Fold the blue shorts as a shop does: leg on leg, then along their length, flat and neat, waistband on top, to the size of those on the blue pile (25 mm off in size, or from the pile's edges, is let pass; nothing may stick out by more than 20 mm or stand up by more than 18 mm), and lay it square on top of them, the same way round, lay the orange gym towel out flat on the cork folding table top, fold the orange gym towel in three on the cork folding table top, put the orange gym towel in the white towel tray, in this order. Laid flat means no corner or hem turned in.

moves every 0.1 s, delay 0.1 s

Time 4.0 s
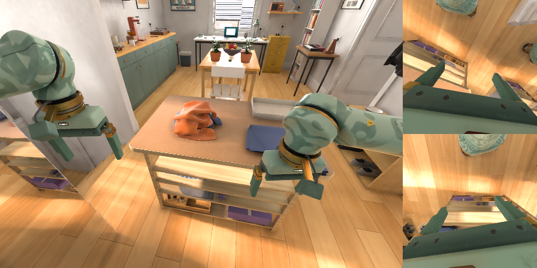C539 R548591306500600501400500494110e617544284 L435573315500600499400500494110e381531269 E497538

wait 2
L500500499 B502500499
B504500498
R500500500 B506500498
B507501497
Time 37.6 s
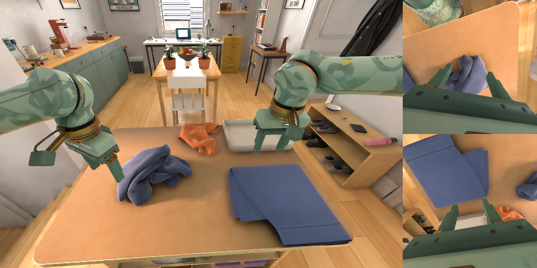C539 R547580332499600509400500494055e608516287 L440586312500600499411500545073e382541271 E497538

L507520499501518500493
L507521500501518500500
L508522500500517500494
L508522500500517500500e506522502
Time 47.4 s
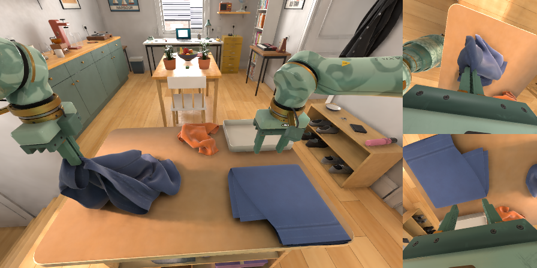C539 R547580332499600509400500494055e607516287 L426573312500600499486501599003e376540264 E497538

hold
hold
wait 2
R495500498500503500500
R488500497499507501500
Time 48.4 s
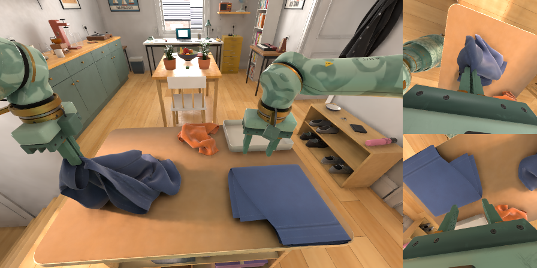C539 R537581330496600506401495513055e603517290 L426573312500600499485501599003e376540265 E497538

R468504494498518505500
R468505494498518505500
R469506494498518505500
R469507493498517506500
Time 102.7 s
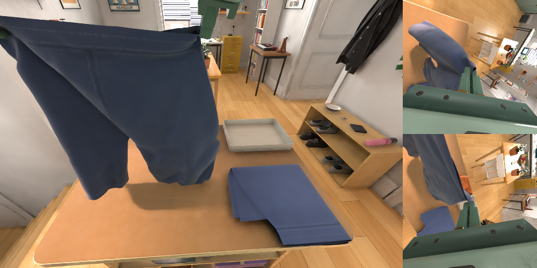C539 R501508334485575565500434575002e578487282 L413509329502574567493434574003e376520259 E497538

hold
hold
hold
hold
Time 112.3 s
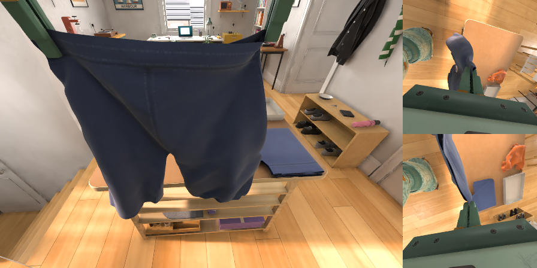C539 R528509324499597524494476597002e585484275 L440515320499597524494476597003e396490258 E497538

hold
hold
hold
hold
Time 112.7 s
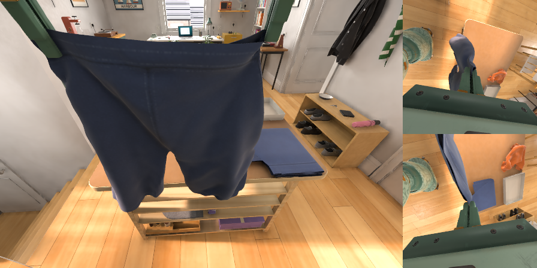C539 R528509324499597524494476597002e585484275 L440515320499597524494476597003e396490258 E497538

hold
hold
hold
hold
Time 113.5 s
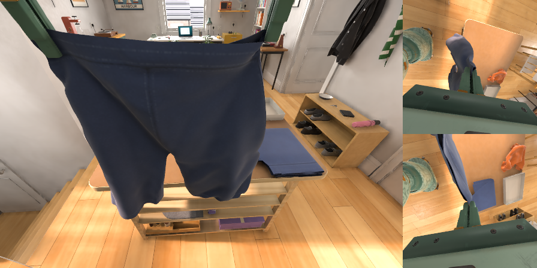C539 R528509324499597524494476597002e585484275 L440515320499597524494476597003e396490258 E497538

R499520501 L499519502499500500500
R499526503499500500500 L499526502
R500530503 L499530502499500500500
R500531502498500500500 L499530502498500500500
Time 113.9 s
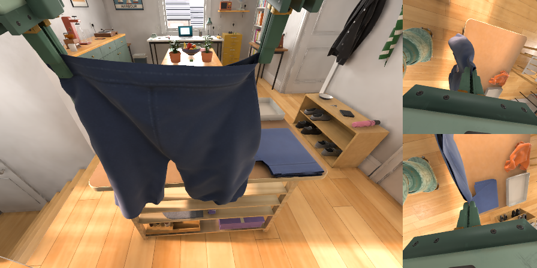C539 R528519325499597523494477597002e588488278 L440525320498597523494477597003e393494259 E497538

R500529502 L499528501
R500526502 L499525501
R499519501499500500500 L500519500499500500500
R500511500 L500511500
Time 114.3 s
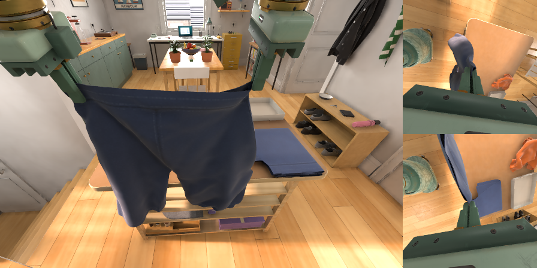C539 R527532327499598521494479598002e591494283 L440537321498598521494478597003e389500262 E497538

R500505499 L500504500
L500501499
hold
hold
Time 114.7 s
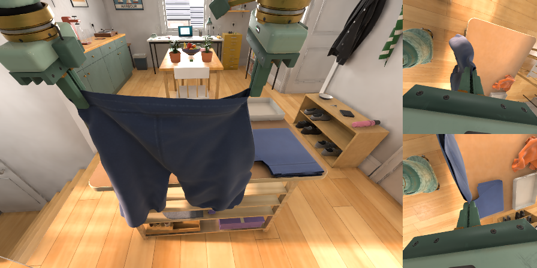C539 R527534327499598520494480598002e591495284 L440540322498598521494479598003e389502262 E497538

hold
R501503500 L500503500
R501510501e502511504 L500510500e498514505
R500519502e502520507 L500518501499500499500e496525508
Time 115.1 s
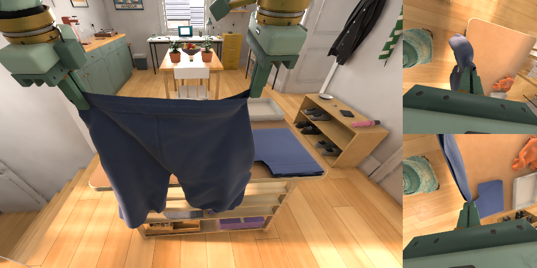C539 R527535327499598521494479598002e592496284 L440541322498598521494479598003e389502263 E497538

R499525502499500500500e503525508 L500525502e495529509
R500526501e504524508 L500526501e495528508
R500522499e504522507 L500522499e496525507
R500518498e503520506 L500518498e497522506
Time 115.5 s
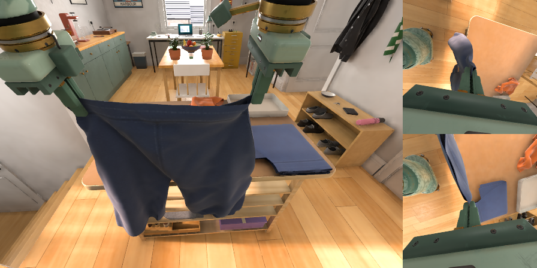C539 R528537323499598520494480598002e593496283 L440542318499598520494480598003e387504261 E497538

R500517499e503520506 L500518499e497521506
R500518499e503520506 L500518499e497521506
R500517499e503520506 L500517499e497520505
R500516497e503520506 L500516498e497520505
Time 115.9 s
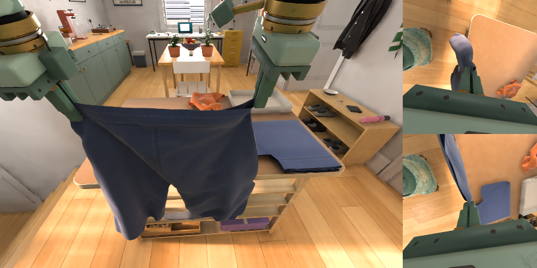C539 R528536318499598520494480598002e595496281 L440542313499598520494480598003e385505259 E497538

R500512497e502518505 L500511497e498518504
R500504497501500500500e502510502 L500504497501500500500e499511502
L500499497
hold
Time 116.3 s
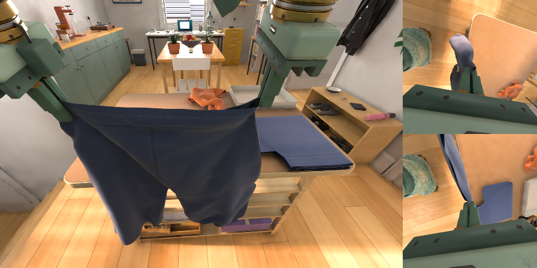C539 R528533313499598521494479598002e596496279 L440538308499598521494479598003e385505256 E497539

R501500499
hold
hold
hold
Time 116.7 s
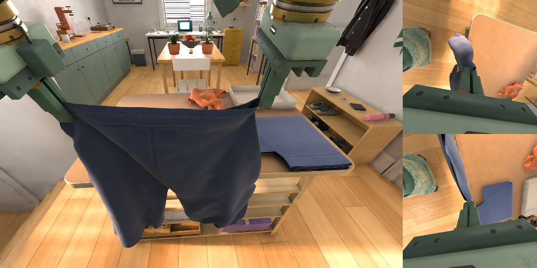C539 R528533314499598521494479598002e596496279 L440539308499598521494479598003e384505257 E497538

L500499499 B501500500
B503500500
B505500500
B507500500
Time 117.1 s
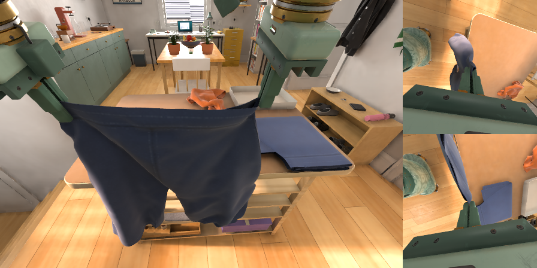C539 R528533314499598521494479598002e596496279 L440539308499598521494479598003e384505257 E497538

B509500500
B511500500
B512500500
B514500500
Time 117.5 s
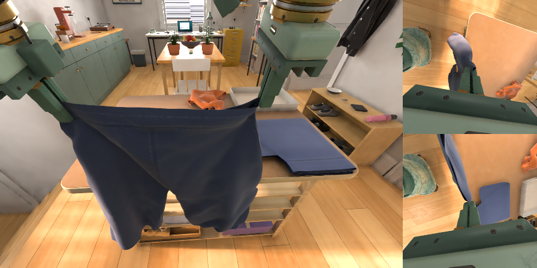C539 R528533314499598521494479598002e596496278 L440539308499598521494479598003e384505256 E497538

B516500500
B517500500
B518500500
B520500500
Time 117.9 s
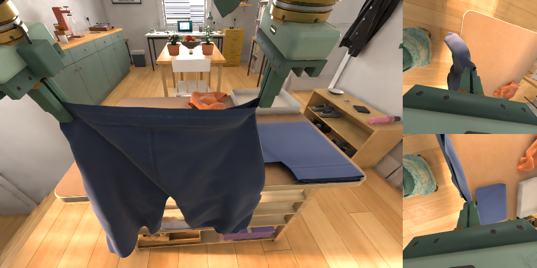C539 R528533314499598521494479598002e596496278 L440539308499598521494479598003e384505256 E497538

B521500500
B521500500
B522500500
B522500500
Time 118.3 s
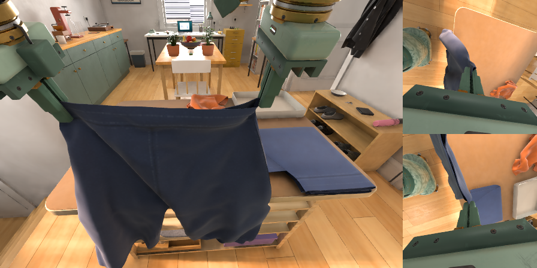C539 R528533314499598521494479598002e596496278 L440539308499598521494479598003e384505256 E497538

B523500500
B523500500
B523500500
B522500501
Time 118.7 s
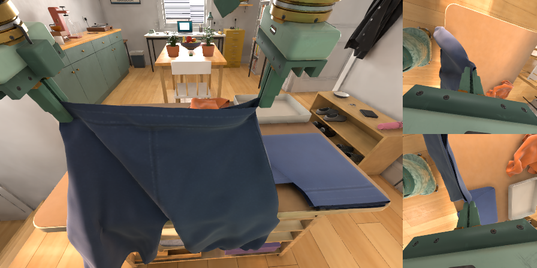C539 R528533314499598521494479598002e596496278 L440539308499598521494479598003e384505256 E497538

B522500501
B522500500
B521500500
B520500500
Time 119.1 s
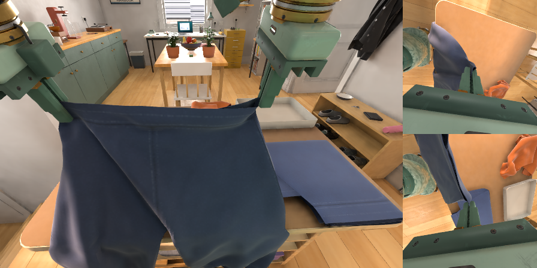C539 R528533314499598521494479598002e596496278 L440539308499598521494479598003e384505256 E497538

B519500500
B517500500
B516500500
B515500500
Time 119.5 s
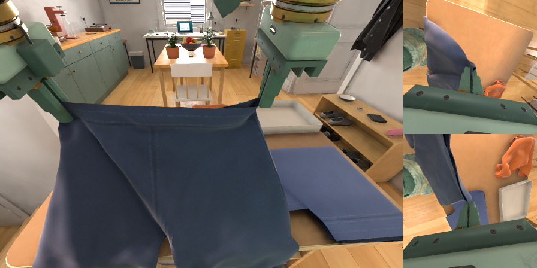C539 R528533314499598521494479598002e596496278 L440539308499598521494479598003e384505256 E497538

B513500500
B511500500
B510500500
B508500500
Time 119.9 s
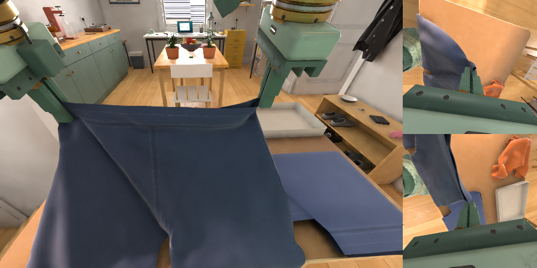C539 R528533314499598521494479598002e596496279 L440539308499598521494479598003e384505256 E497538

B506500500
B504500500
hold
hold
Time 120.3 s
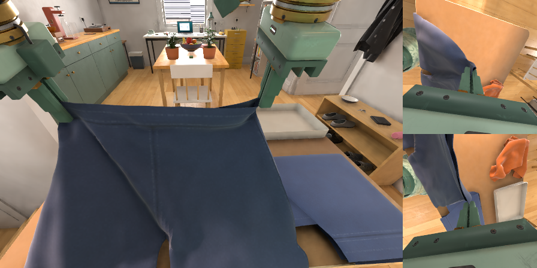C539 R528533314499598521494479598002e596496279 L440539308499598521494479598003e384505257 E497538

hold
L500500500
R500503503 L500503503
R500507507 L500507507
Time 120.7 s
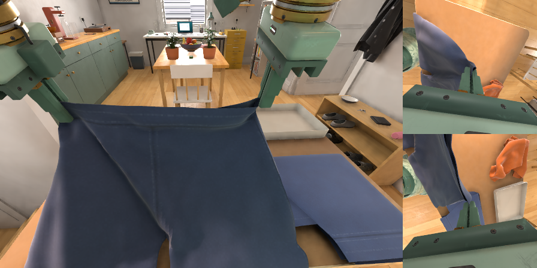C539 R528533314499598521494479598002e596496279 L440539309499598521494479598003e384505257 E497538

R500512513 L500512513
R500516518499500500500 L499516518
R500519520 L499519521499500500500
R500521521 L500520522
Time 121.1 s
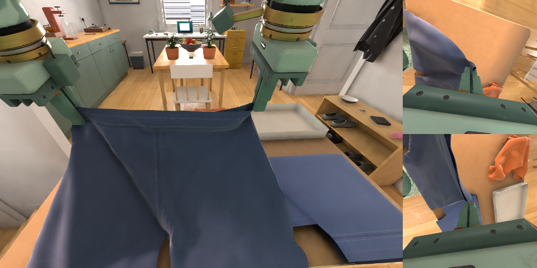C539 R528539320499598519494481598002e595499282 L440545315499598520494480598003e385508260 E497538

R500520521 L500521521
R500520521500500500500 L499520521
R499520521 L499520521500500500500
R499520521500500500500 L500520521
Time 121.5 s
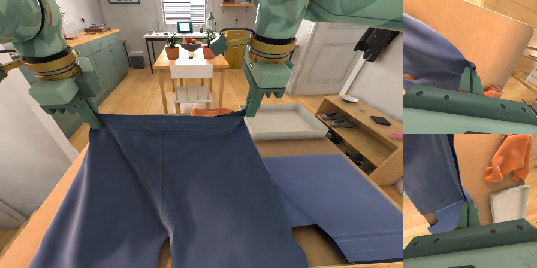C539 R528549330499598519494481598002e593504286 L440555325499598519494481598003e387514267 E497538

R500520521 L500520522500500500500
R500520521 L500520522
R500520521500500500500 L499520521500500500500
R500520521 L499519521
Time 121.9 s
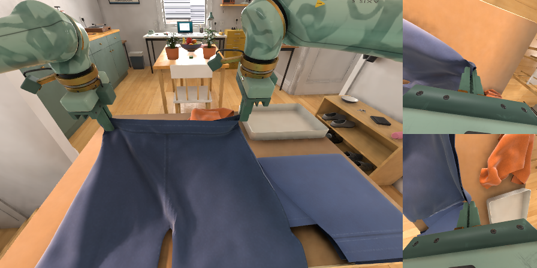C539 R527558339499598518494482598002e590509291 L439564334498598518494482598003e390520272 E497538

R500518520 L500518520500500499500
R500516517500500501500 L500516517
R500511512 L499511512
R500507507 L500507507
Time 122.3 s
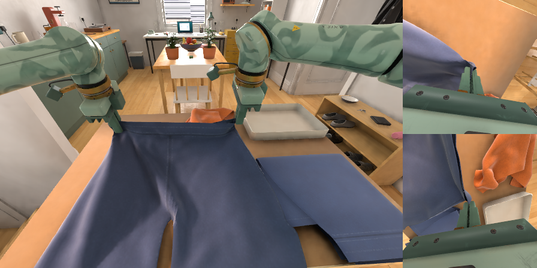C539 R527566348499599517494483598002e586515294 L439572343499599517494483598003e394526277 E497538

R500503503 L500502503
L500500500500500500500
hold
hold
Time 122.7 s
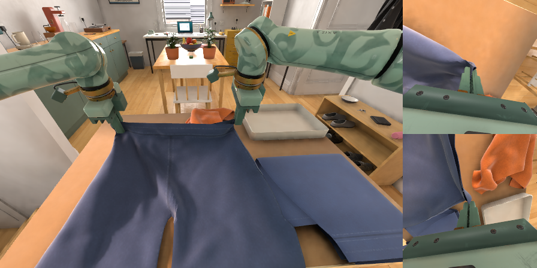C539 R527568349499598517494483598002e585516295 L439574344499598518494482598003e395527278 E497538

hold
hold
hold
hold
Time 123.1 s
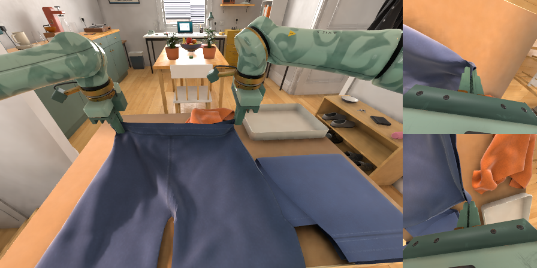C539 R527568349499598517494483598002e585516295 L439574344499598517494482598003e394527278 E497538

L500499500
hold
hold
hold
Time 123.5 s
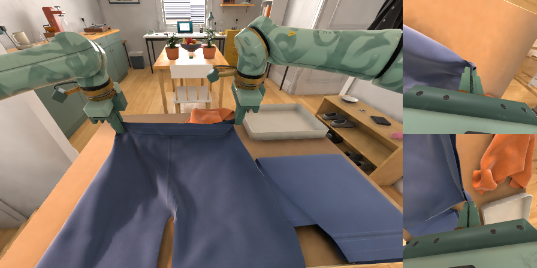C539 R527568349499598517494483598002e585516295 L439574344499598517494483598003e395527278 E497538

hold
hold
hold
hold
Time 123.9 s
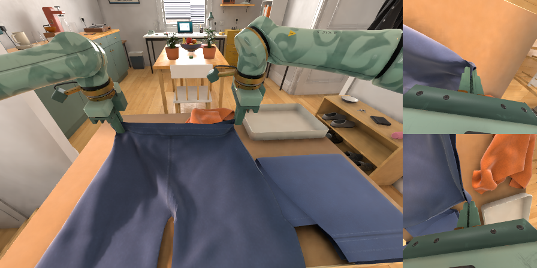C539 R527568349499598517494483598002e585516295 L439574344499598517494483598003e395527278 E497538

hold
hold
hold
hold
hold
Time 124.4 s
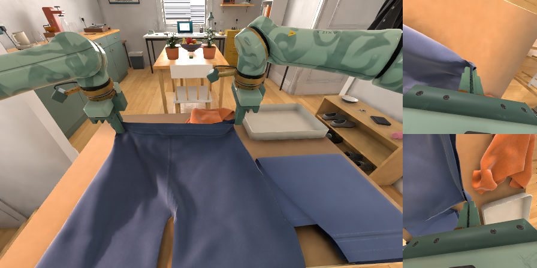C539 R527568349499598517494483598002e585516295 L439574344499598517494483598003e395527278 E497538

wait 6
E501505
E504523
E508545
E510557
E509548
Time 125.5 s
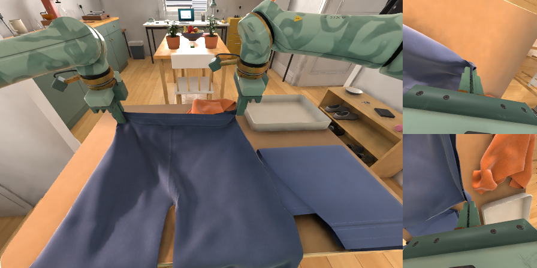C543 R529566350499598517496483598002e586514295 L440572346499598517495483598003e395525281 E498543

hold
hold
hold
hold
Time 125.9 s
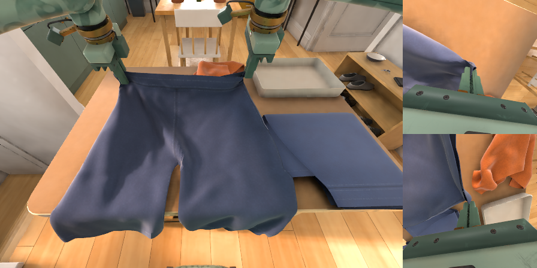C553 R532562351499598517499483598002e588511294 L444568350500598517498483598003e397522286 E500552

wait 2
L500499500
R500500503 L500501503
R500502508 L500504507
R500505514 L500507514501500500500
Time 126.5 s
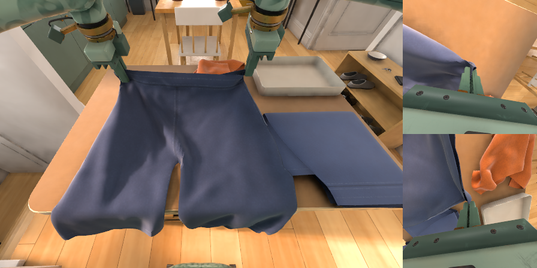C553 R532562352499598517499483598002e588511295 L444569351500598517499483598003e397522287 E500553

R500507519 L500510519
R500508521 L500513520502500500500
R500507522 L500513521
R499506522 L500514521
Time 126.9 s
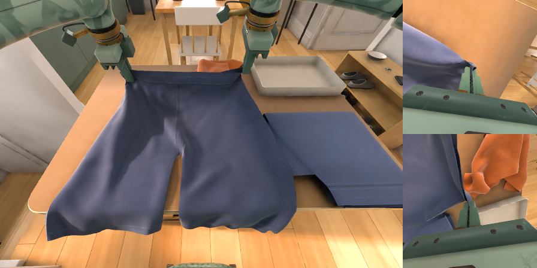C553 R532566360499599517499483599002e582513297 L444574359500598519499481598003e402525290 E500553

R499506522 L500514521502500500500
R499506522 L500514521
R499505522502500500500 L500515520502500500500
R498505522504500501500 L500515520502500500500
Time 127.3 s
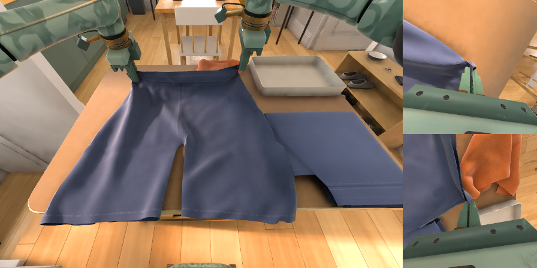C553 R532569370499599517499483599002e573517300 L444581369500598520499480598003e408530294 E500553

R498505522506500502500 L500515519503500500500
R498503521506500502500 L501514518503500500500
R498502518506500502500 L501513515503500500500
R498501512505500502500 L500510511
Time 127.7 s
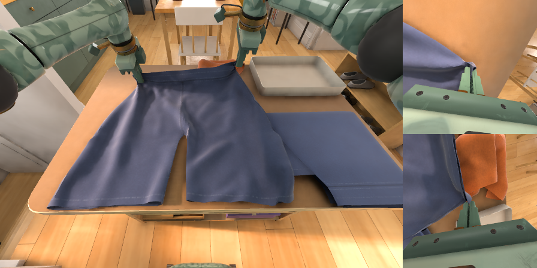C553 R531571380497597524499476597002e565521302 L444588377500597523499477597003e416535297 E500553

R499501507 L500505507
R499500504 L501501503
hold
R500498500501500500500
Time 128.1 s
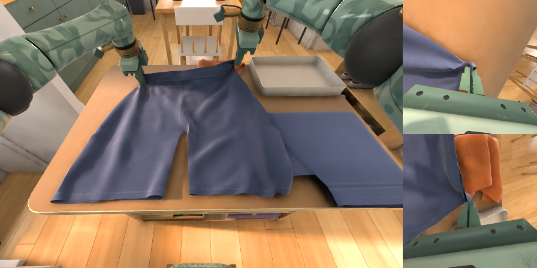C553 R530572383495596526500474596002e562523302 L444590380500597524499476597003e420537298 E500553

hold
hold
hold
R499499500502500501500
